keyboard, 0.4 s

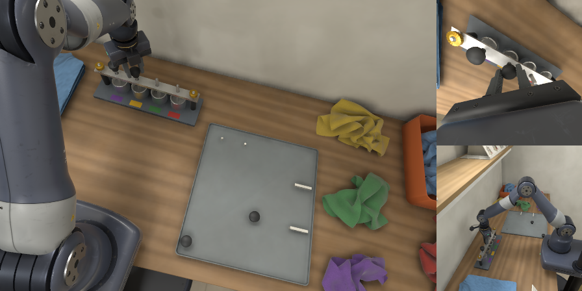R -184 675 511, -1 100 0, 86 0 51, 30. Base. Camera 812, 10 92 38, 99 -11 0

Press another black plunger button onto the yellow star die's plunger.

> r20 w2 x8
